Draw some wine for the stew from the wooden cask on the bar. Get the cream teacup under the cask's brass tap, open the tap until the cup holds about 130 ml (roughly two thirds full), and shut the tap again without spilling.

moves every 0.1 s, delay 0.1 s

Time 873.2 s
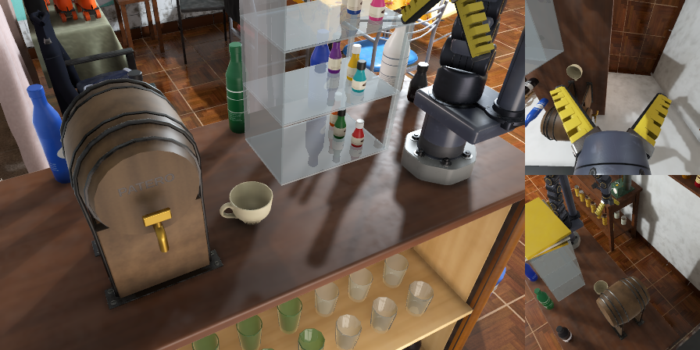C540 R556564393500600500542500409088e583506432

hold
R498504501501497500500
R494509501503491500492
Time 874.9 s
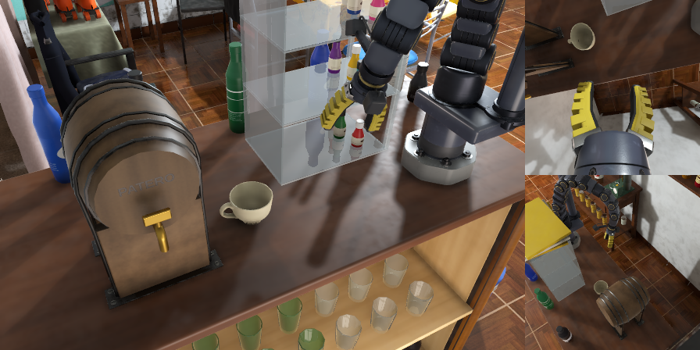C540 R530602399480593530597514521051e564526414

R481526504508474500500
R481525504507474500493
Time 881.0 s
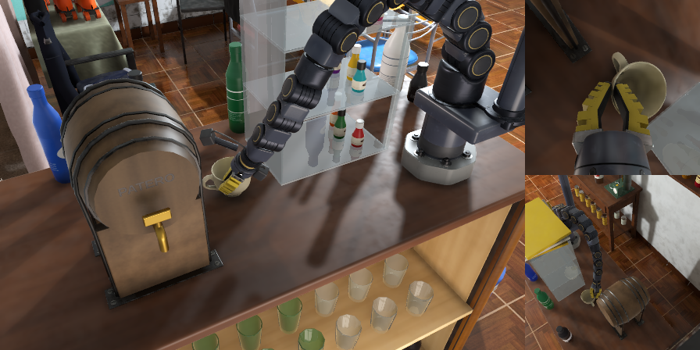C540 R480657431452584526527486595000e527571420

R500480500
R500481500
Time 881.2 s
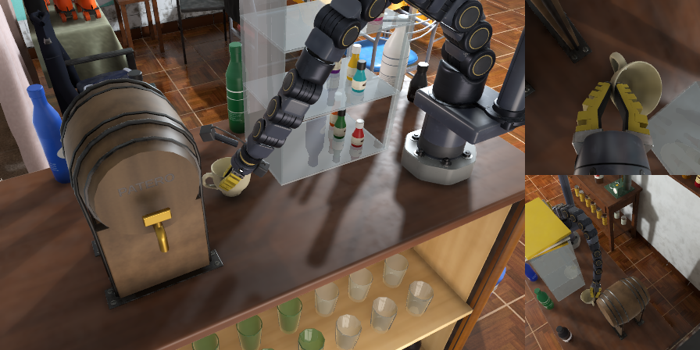C540 R480653431451584525527487595000e527567420

R500488499
hold
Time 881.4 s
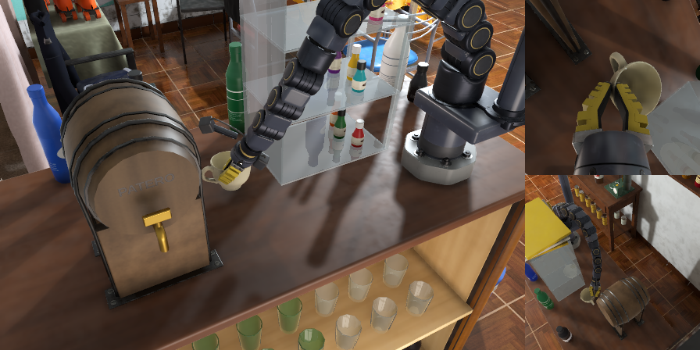C540 R480650431452584525527486595000e527565421

hold
R500499500
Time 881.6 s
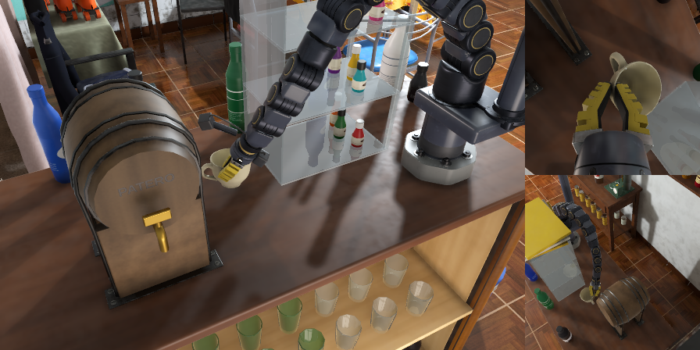C540 R480649431452584526527486595000e528564421

R500499500
hold
R504499495
R511499488
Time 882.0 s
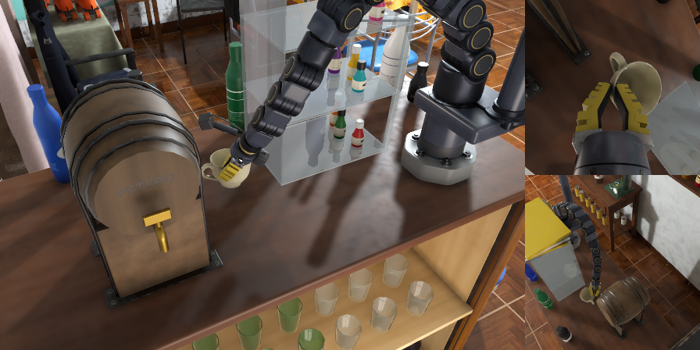C540 R480649431452584526527486595000e528564420

R520499479
R528499470
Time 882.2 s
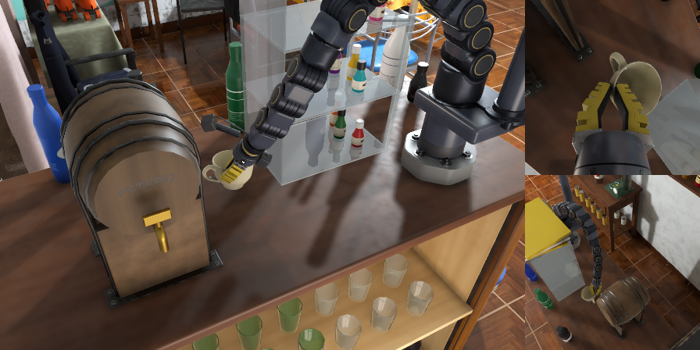C540 R483649427451584526527486595000e532564416

R533500464
R535500462501499499500
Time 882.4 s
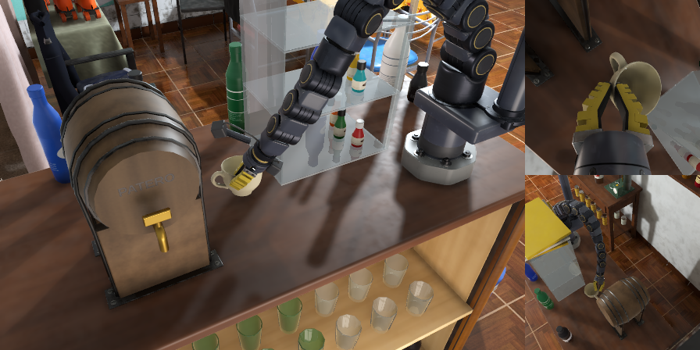C540 R490648420451583525527486595000e538563409

R530501459501496499500
R520501457500490499500
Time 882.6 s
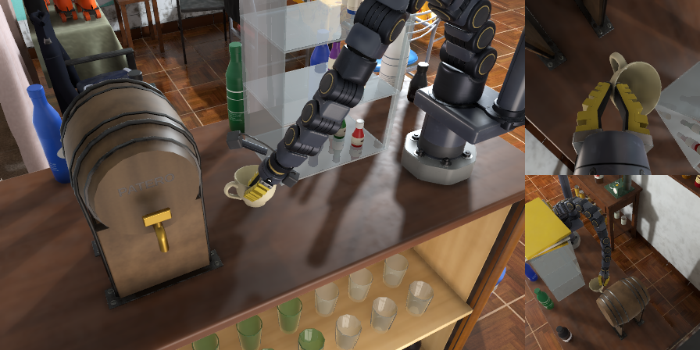C540 R497648411451584525525486596000e544563403

R511502457500485500500
R504501458500483500500
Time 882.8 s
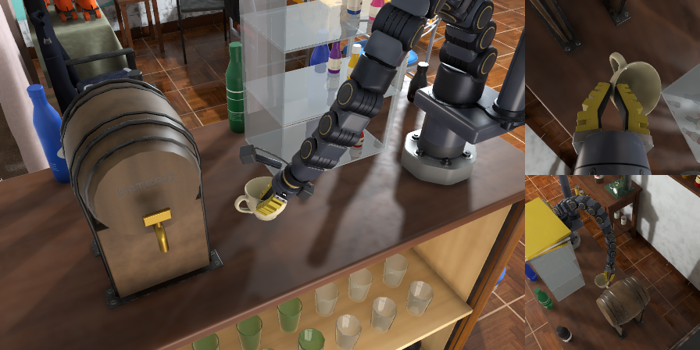C540 R500649402450584521516486598000e547564399

R501501458500482500500
R500501459500482500500
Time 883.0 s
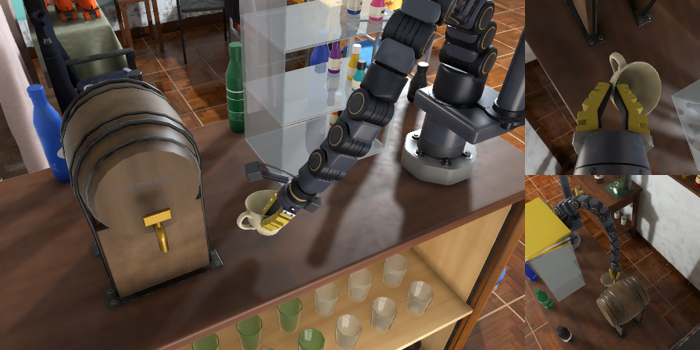C540 R501649392447584514503486599000e548565396

R500502461501482500500
R500501461500482500500
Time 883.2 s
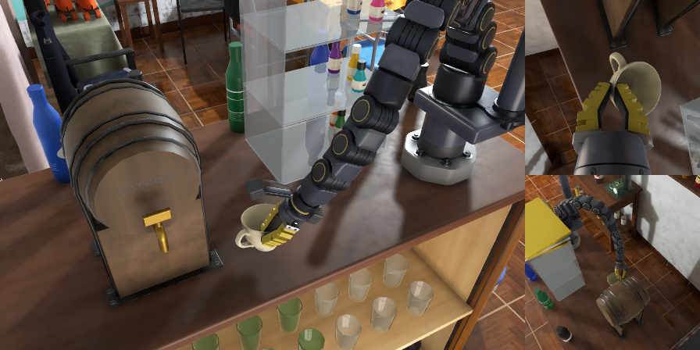C540 R500650383446584507490486598000e548567394

R496501460500483500500
R488501461500484500500
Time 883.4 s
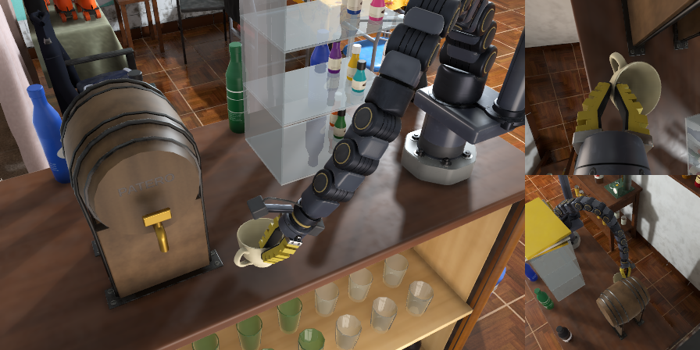C540 R500650374446584499476486596000e547568392

R476501464500486500500
R463502474500490500500
